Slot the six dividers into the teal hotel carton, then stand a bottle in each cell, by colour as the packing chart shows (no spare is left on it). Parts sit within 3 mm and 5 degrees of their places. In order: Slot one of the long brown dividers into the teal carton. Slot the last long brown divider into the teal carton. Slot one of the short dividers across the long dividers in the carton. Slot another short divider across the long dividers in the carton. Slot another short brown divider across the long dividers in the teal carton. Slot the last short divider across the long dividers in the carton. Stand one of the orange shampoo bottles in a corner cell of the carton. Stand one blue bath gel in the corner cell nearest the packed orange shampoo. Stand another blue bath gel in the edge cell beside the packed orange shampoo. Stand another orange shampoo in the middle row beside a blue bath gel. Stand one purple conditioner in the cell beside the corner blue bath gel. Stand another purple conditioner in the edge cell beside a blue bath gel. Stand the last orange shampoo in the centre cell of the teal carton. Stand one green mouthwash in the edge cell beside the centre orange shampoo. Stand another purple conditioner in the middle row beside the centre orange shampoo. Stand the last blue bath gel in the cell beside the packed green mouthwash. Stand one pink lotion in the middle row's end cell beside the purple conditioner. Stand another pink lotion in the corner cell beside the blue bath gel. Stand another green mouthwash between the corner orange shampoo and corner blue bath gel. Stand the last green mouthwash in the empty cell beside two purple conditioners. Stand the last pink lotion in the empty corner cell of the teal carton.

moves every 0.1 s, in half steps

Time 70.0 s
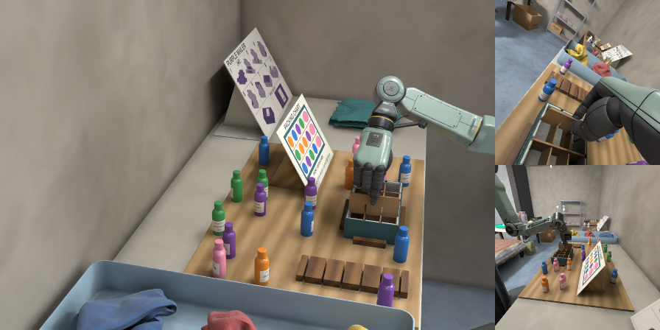C527 R576693590497600491459491409000t519546649i522563650m508554575r486552568e665657599

R500508500
hold
hold
R500502500
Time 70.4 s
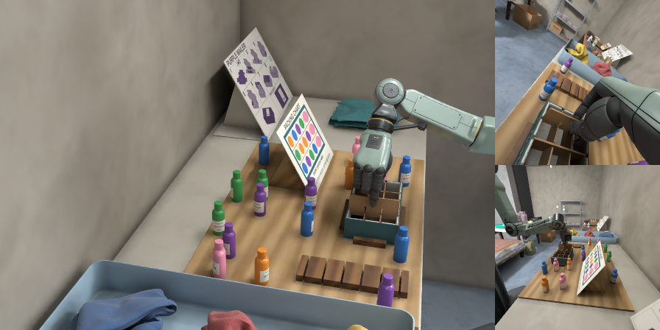C527 R576694590497600491459491409000t519546649i522563650m508554575r486552568e666657599

R500518500
R500536500
R500540500
R500536500
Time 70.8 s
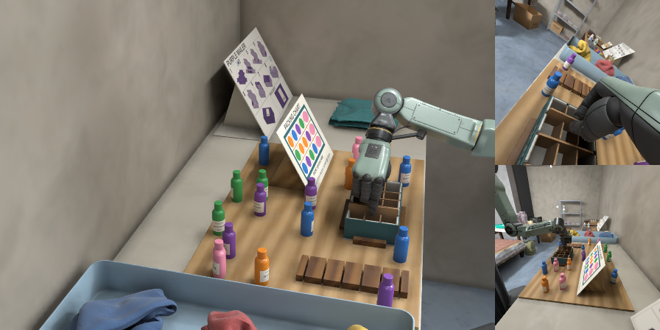C527 R576701590498600491459491409000t519546649i522563650m508554575r486552568e666657598

R500526500t503512495i502488496
R502518501t502509497i502491497
R502512501t501503499i501497499
R500506500t500500501i500500499
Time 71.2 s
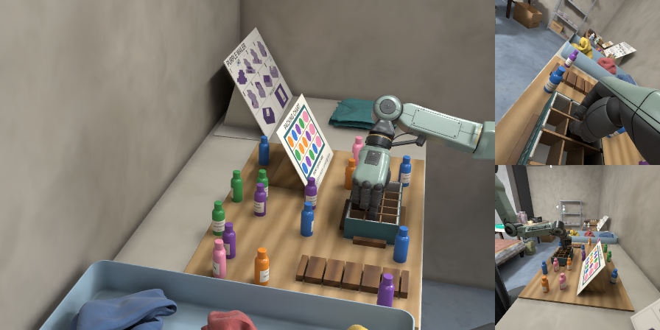C527 R576705590497600491459491409000t520546648i523564651m508554575r486552568e667657598

R500502500t500499500i500500499
Rt500499500i499500500
Ri500501500
Rt500497500i500503500
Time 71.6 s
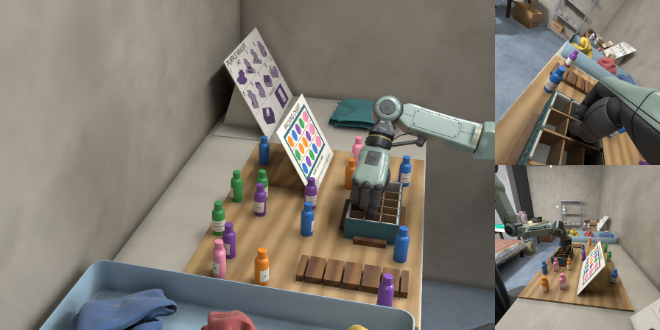C527 R576705590497600491459491409000t519544649i522565650m508554575r486552568e667657598

Rt500494500i499509499m500498503r500499503
Rt500494500m500499505r500499506
Rt500497500i499505500m500498506r501499506
R501498498m500500508r501499506
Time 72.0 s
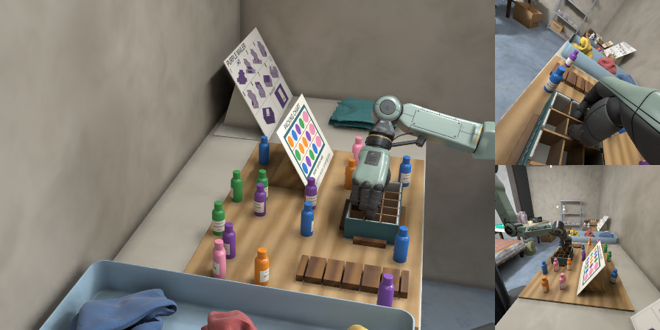C527 R576705590497600491459491409005t519539649i521574650m508552581r486550574e667657598

R501484498m500500505r500499505
R498468499t500498500i499502500m500500503r500499505
R490456493498502499500t500495500i499505500m500500503r500499503
R478454483t500493500i499507500
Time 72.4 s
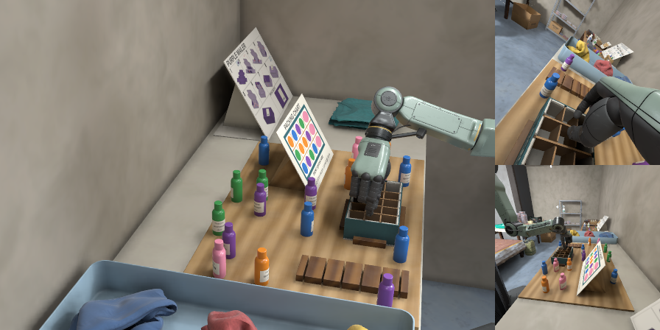C527 R575698589497599490458490410010t519535649i521577650m508552587r487549579e666657598

R455462467500506500500m500500503
R433472452502514501500m500501502
R421480442502518499500
R416486437500520500500
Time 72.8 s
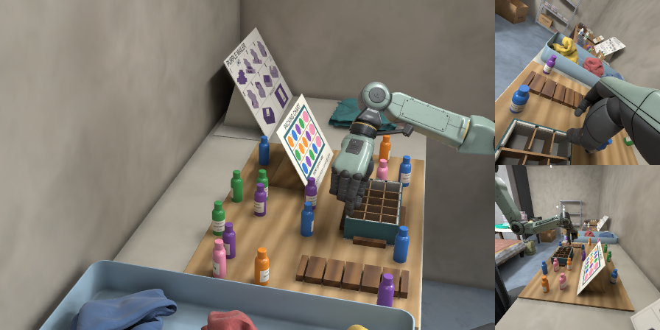C527 R560692578498600492449492414016t519531649i520581650m508553590r487548579e657655597

R414490436500522500500
R414492436502522501500
R414492436501522502500
R414494436501524502500
